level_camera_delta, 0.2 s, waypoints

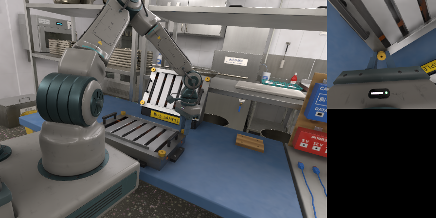R 125 338 723, 1 100 -1, -52 1 85, 23. Base. Camera 1221, 3 32 95, 99 -11 0

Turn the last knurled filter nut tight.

R498502499500521500477 B500500500
